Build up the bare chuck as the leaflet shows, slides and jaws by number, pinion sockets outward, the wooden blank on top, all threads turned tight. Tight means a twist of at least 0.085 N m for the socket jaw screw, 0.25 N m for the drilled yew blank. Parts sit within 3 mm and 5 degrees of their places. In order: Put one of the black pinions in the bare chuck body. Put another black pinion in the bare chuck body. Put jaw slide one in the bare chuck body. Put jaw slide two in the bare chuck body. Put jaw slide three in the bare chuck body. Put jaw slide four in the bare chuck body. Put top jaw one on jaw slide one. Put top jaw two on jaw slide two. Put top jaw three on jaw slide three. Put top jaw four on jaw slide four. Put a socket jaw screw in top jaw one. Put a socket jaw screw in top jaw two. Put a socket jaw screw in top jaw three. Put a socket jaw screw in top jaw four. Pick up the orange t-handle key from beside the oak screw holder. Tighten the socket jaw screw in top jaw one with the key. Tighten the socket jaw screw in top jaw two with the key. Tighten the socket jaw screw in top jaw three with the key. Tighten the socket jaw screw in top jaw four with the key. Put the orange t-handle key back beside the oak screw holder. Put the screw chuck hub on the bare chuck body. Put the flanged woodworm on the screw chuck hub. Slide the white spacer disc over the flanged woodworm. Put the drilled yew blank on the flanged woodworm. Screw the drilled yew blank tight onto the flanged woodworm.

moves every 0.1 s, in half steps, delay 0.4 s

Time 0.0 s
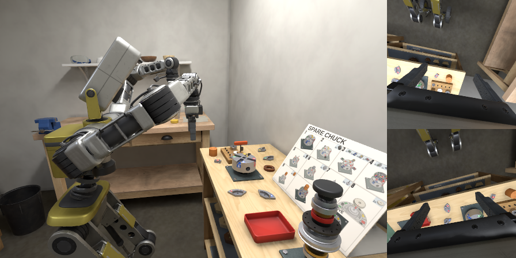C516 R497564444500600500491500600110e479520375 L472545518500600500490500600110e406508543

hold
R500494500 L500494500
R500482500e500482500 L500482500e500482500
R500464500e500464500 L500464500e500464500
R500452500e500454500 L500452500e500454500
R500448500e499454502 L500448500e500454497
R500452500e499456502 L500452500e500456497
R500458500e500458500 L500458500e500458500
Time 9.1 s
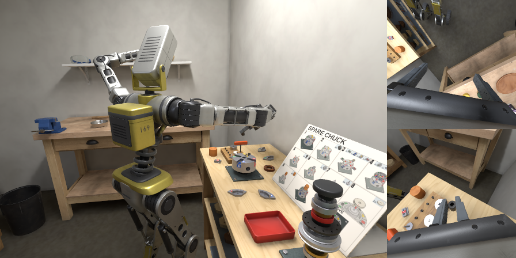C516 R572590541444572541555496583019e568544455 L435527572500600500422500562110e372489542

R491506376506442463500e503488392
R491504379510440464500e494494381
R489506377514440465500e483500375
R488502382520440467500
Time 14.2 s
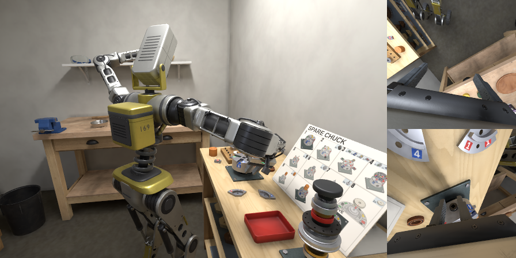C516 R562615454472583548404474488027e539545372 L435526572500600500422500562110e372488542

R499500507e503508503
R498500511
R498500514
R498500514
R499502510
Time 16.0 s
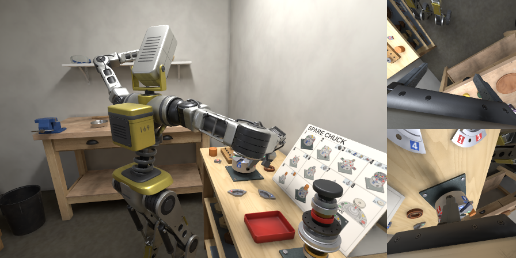C516 R562602455472583548404475488000e536545370 L435526572500600500422500562110e372489542

hold
hold
B500500501
B500500511
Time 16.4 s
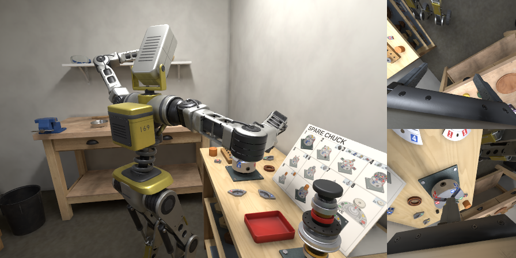C516 R562592455472583548404475488000e536546370 L435526572500600500422500562110e372488542

B500500528
R500500503 L497500500 B500500544
B500500550
B500500543
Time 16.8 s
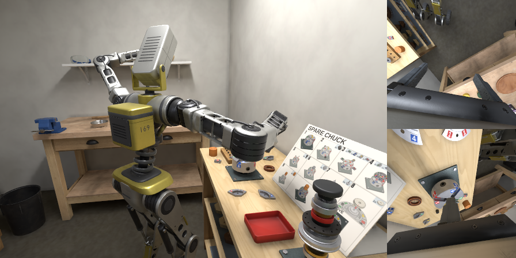C516 R562592455472583548404475488000e536546370 L435526572500600500422500562110e372489542

B500500526
hold
R500500497 L503500500
hold
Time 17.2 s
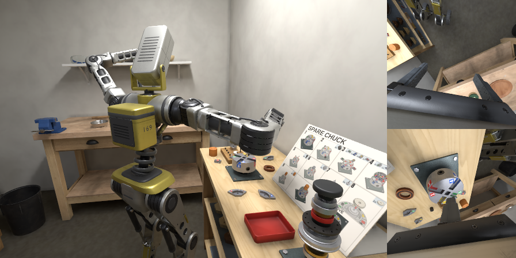C516 R561592470466583544406474476000e547546383 L421526570500600500414500552110e361489531

hold
hold
R506492511490516497500
R516484521477534496500
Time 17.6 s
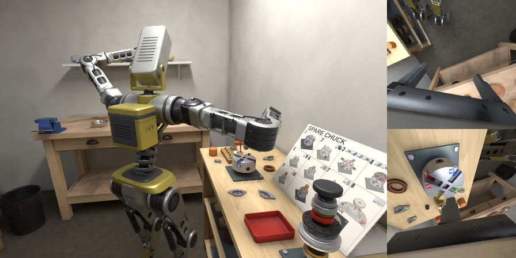C516 R561592473465583543407474473000e548546385 L418526569500600500413500549110e360489529

R523488535464550496500
R526496541457560498536
R526500543453566502500
R524502542452568506500
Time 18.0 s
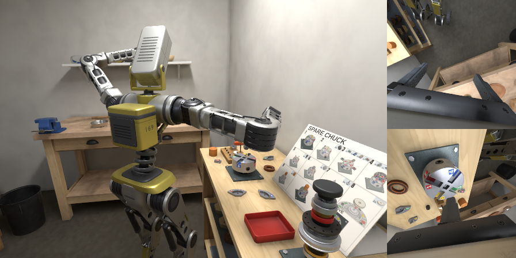C516 R562591474469585542405475482000e550545386 L418526569500600500413500549110e360489529

R523502541453566512500
R522500542456564518500
R518500544459564523500
R515498544461564527500e527488594
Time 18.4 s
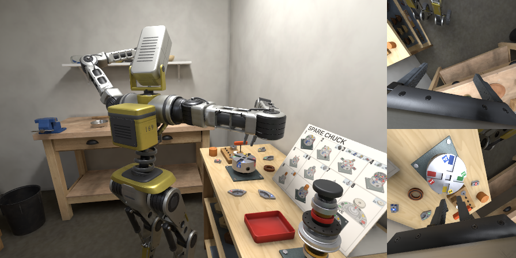C516 R566590482483595526406476524036e560541397 L418526569500600500413500549110e360489529

R513498546465562531500e519486585
R512496547469560534500e515494581
R512496550475560539500
R513496553479560543500
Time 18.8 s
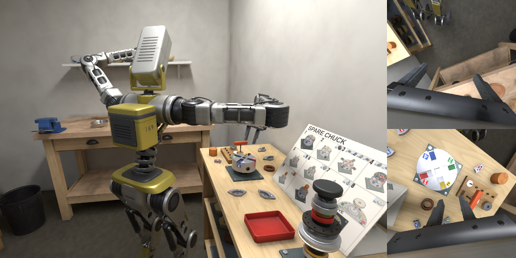C516 R571590491477597502432482571036e571538418 L418526569500600500413500549110e360489529

R513494556485560545500
R513494559491558545500
R514502560498558546500
R517514560502556544500
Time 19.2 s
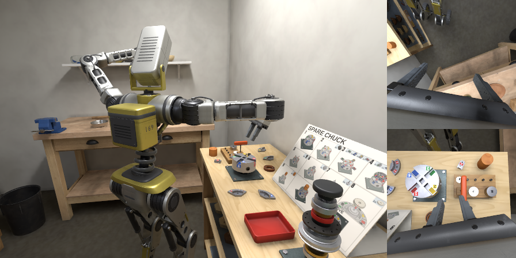C516 R573589502448586497479491597036e574538439 L418526569500600500413500549110e360489529

R515542547504544535500
R511570533506530524500
R507588516505516512500e488564526
R503590505e482564527
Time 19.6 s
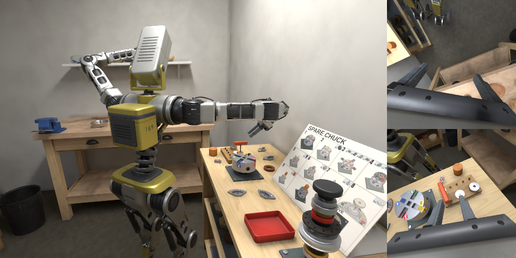C516 R576589513427567515518497598036e574542447 L418526569500600500413500549110e360489529

R498580499e482552527
R498562499
R500536500
hold
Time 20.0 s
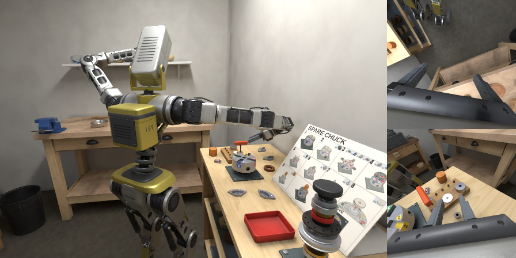C516 R578602521422551535541500591036e572553452 L418526569500600500413500549110e360489529

hold
hold
hold
R502510501
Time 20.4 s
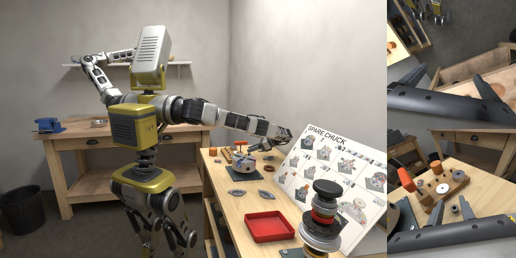C516 R578615521422551536542500591036e569562458 L418526569500600500413500549110e360489529

R502520501498500499500
R502526501
R500522500
R498514499
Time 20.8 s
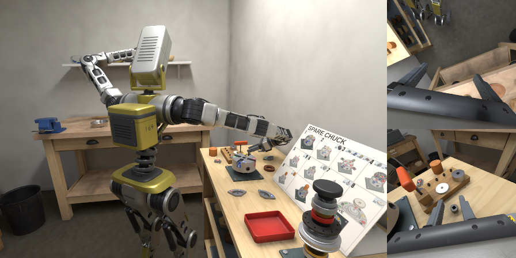C516 R578615521422551536542500591036e569562458 L418526569500600500413500549110e360489529

hold
hold
hold
R500500500500500500464
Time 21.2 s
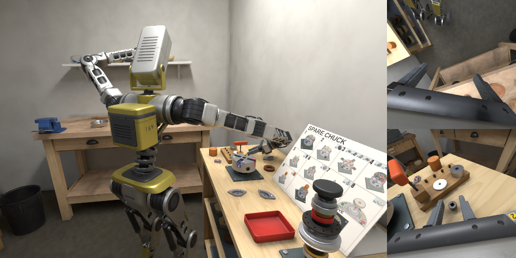C516 R578620521422552535542500591036e567564462 L418526569500600500413500549110e360489529

hold
hold
hold
R502484501
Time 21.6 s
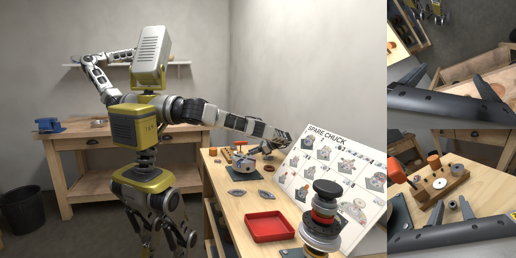C516 R578620521422552535542500591021e567564462 L418526569500600500413500549110e360489529

R502458501
R502428501
R500402500
R497388497500496500500
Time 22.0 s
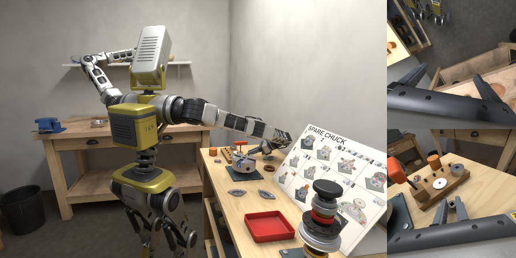C516 R578620521422552535542500591019e567564462 L418526569500600500413500549110e360489529

R494386495501488496500e517444475
R488408490503468490500
R480440480506446481500
R473470477508430478500
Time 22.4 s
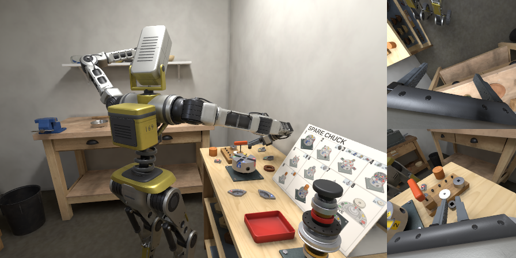C516 R578603521422552535541500591019e571558454 L418526569500600500413500549110e360489529

R472490474512426476500
R474500475518426479500
R477502478523424483500e497484521
R479502479526422488500e498478514
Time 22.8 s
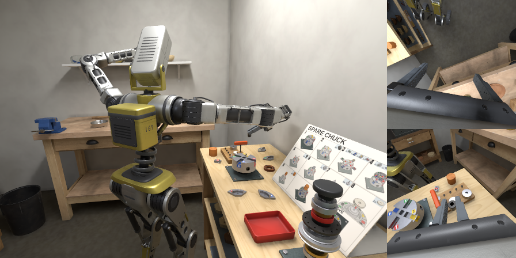C516 R575587518421560515514494599019e573548453 L418526569500600500413500549110e360489529

R477502480528422492500e499478504
R477502480528424498500e500480497
R477502480530422502500e501482496
R479502482529422509500e501486498
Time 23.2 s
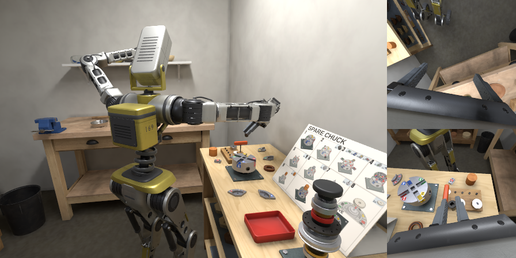C516 R569586513434572479452480585019e572543460 L418526569500600500413500549110e360489529

R477502483527420515500e500488500
R477500483526418519500e498484506
R476500482522418524500e498480509 Le500498500
R477498483518418526500e495474515
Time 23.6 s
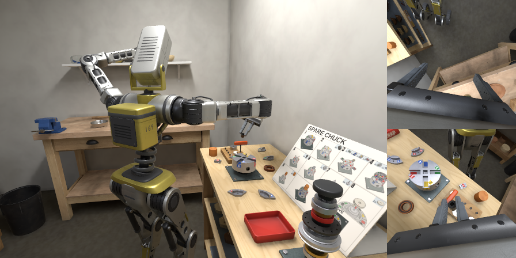C516 R565587509449578464418468547019e572540460 L418526569500600500413500549110e360489529

R477498483512418529500e493474520
R477498483507416532500e490472523
R477498483503414534500e487466531
R479496482495414533500e483464535
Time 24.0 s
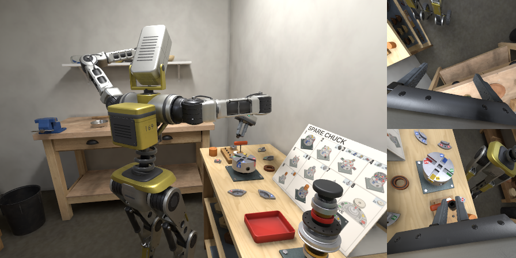C516 R560587505463579451414451488019e572537461 L418527569500600500413500549110e360488530

R480496483491414532500e479464540
R483496483485412529500e475462542
R485496484482410527500e472466545
R485496487478410523500e469470545
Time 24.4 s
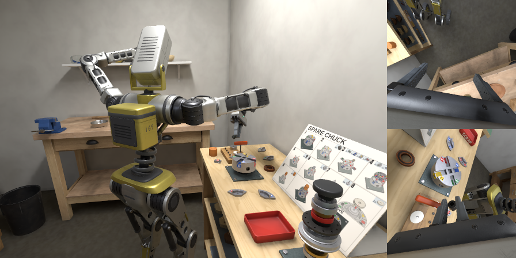C516 R555587501481574436450436441019e570531465 L418526569500600500413500549110e360488529

R486496488473410519500e467472545
R487498491470408514500e460468547
R490500494468408510500e451464550
R494512498468408504500e442464555
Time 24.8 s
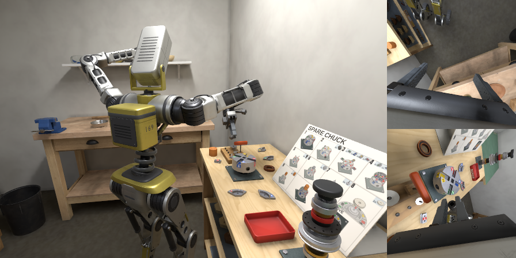C516 R551586497518563425514423438019e563521476 L418526569500600500413500549110e360488529

R503532500469412500500e447488555
R513554503476432498500
R523572504489464498500
R531582503
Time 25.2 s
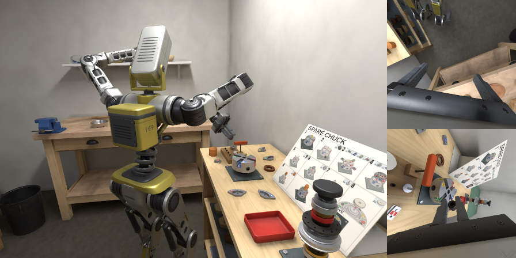C516 R549586496557551436547415474019e556516484 L418526569500600500413500549110e360489529

R534586503e512568508
R530576499e514560502
R521558491
R511536491
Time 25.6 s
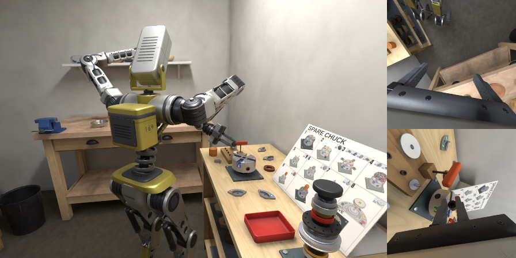C516 R553598496580542457549413506019e549519494 L418526569500600500413500549110e360488529

R505516494
hold
hold
hold
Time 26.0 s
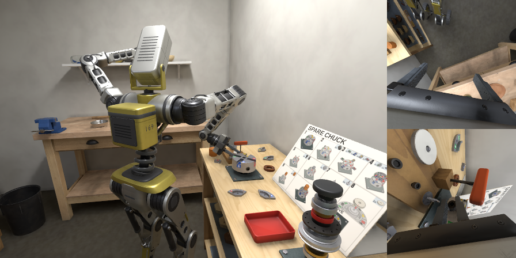C516 R558613496580542457549413506019e551531495 L418526569500600500413500549110e360488529

R498500496499498502500
R499502492
R500502484
R503502481
hold
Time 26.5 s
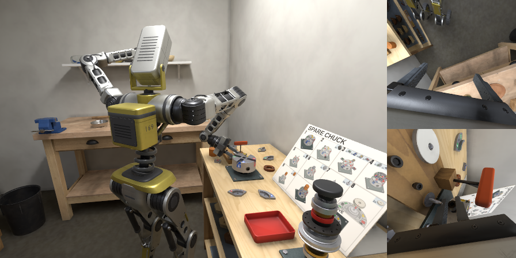C516 R559614495580543457549413506019e552533495 L418526569500600500413500549110e360488529

R501500496
R500500497
hold
R500500497
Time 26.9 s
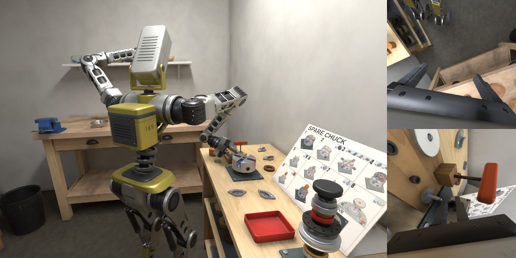C516 R559614492580543458550414506019e553533494 L418526569500600500413500549110e360488529

R501500493
R502500486
R502500486
R501500490
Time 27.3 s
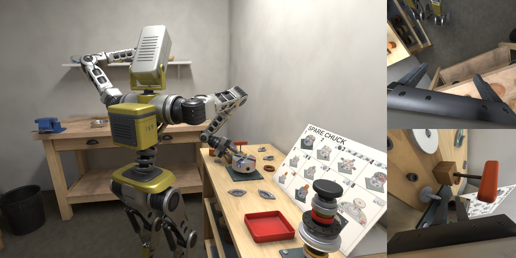C516 R559614492580543458550414507019e553533494 L418526569500600500413500549110e360488529

hold
R500500494500500500510
R500500494500500500508
hold
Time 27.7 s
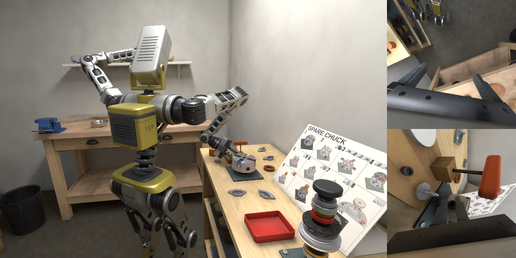C516 R559614490580543458550414507019e553532493 L418526569500600500413500549110e360488529

R501502496
R500502497
R499502510
R499502520
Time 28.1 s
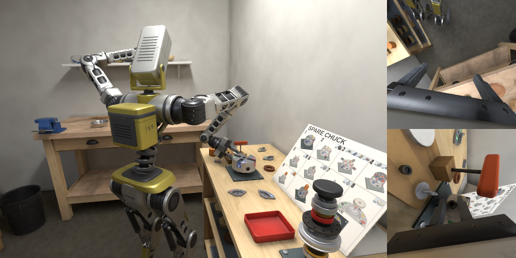C516 R559614490580543459550413506027e554532493 L418526569500600500413500549110e360488529

R499500520
hold
hold
hold
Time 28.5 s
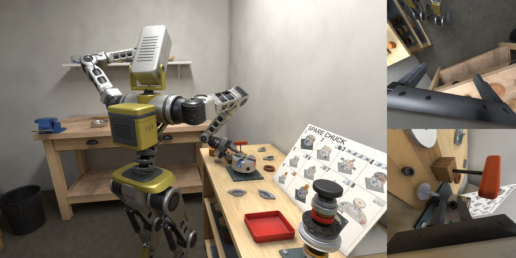C516 R559614491580543458550414506027e553533493 L418526569500600500413500549110e360488529

R500500500500500500473
hold
hold
hold
R500500497
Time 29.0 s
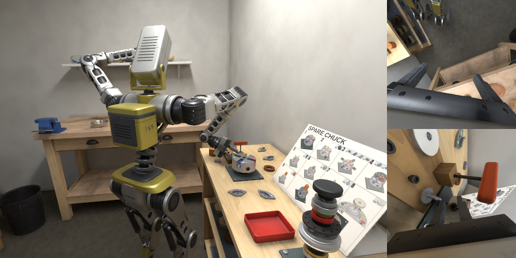C516 R559614493580543458550414506027e552533494 L418526569500600500413500549110e360488529

R499500492
R502500486
R503500484
R502500489
R501500493
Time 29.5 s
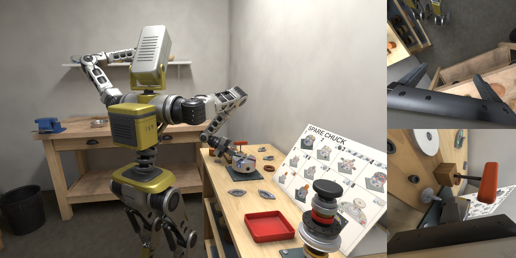C516 R559614492580543458550414506000e553533493 L418526569500600500413500549110e360488529

hold
hold
hold
R499500507
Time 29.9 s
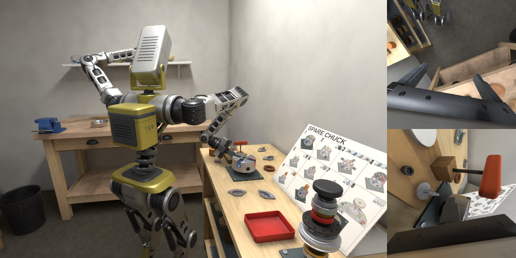C516 R559614490580543459550414506000e554532493 L418526569500600500413500549110e360488529

R497496513499504502500
R490482512505514507500
R481470507510528513500
R468474507519548521500
R455486509528564526500
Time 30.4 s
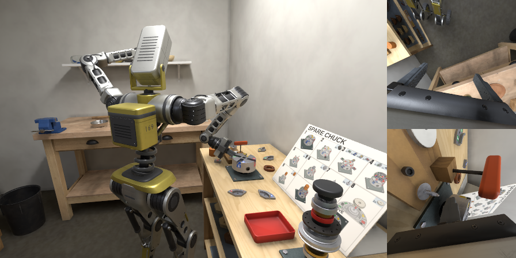C516 R559614490580543458550414506000e553533493 L418526569500600500413500549110e360488529

R450498512535572527500
R450504515540572524536e533492446
R449506519541570520500e535500441
R449506522542570515500e538518435
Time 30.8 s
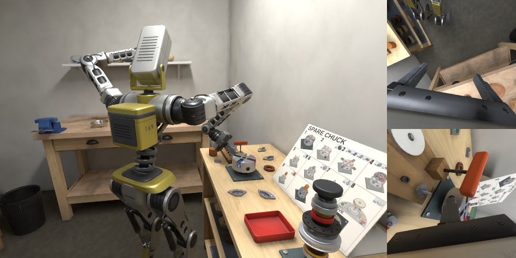C516 R554609492561557445558421483000e557528488 L418526569500600500413500549110e360488529

R454508523543570508500e536516431
R457508526544568504500
R457506529545566499500
R460506529545566494500
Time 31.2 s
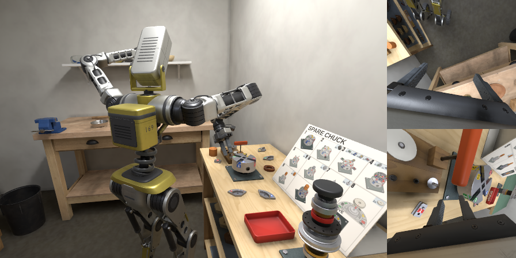C516 R543610496519580444548442434036e564527477 L418526569500600500413500549110e360489529

R464512527544566488500
R468518528541562486500
R476530522530548486500e500504503
R485536514519532490500
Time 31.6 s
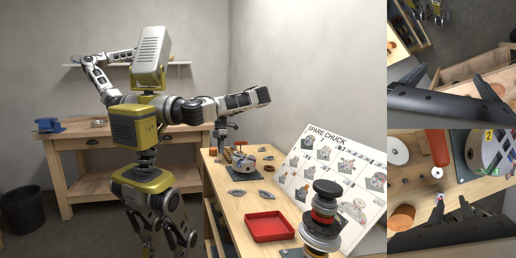C516 R534611502496595470508470405036e570529463 L418526569500600500413500549110e360489529

R492526506510516495500
hold
hold
hold
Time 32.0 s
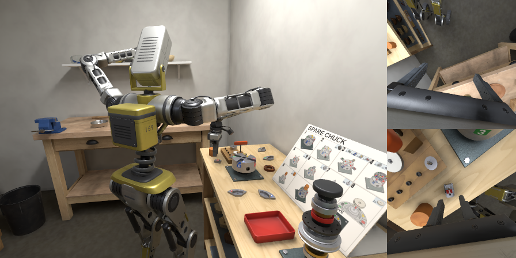C516 R528616507499600497468497405036e572530458 L418526569500600500413500549110e360489529

R503510500498498499500
R503520500498496499500
R503530500
R503534500
R500524500
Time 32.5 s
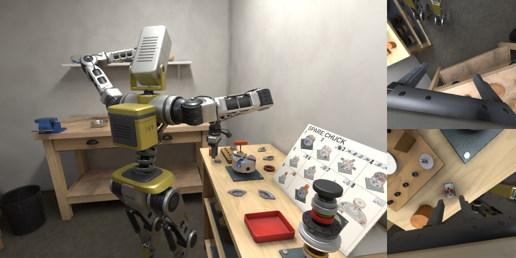C516 R527618507500600500464500407036e572532460 L418526569500600500413500549110e360489529

hold
hold
hold
R500500500500500500464
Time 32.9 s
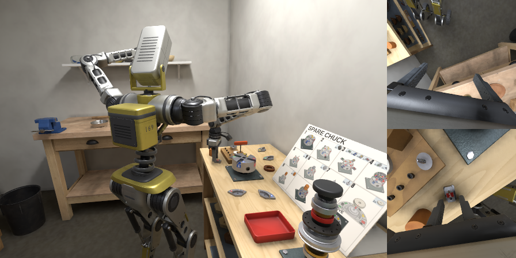C516 R528625507500600499465500406036e571535462 L418526569500600500413500549110e360489529

hold
hold
hold
R500484500500506500500
R500460500500514500500
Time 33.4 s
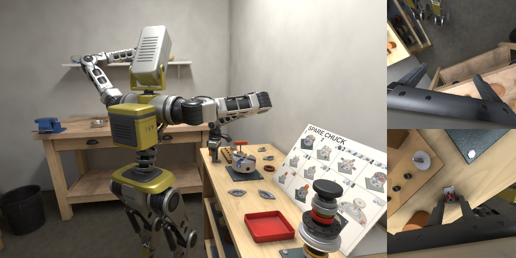C516 R527625507500600500465500406017e571535462 L418526569500600500413500549110e360489529

R502430501500528500500
R501404498500544500500e501454472
R509394492500564500500e504450453
R524400478500584500500e505462433
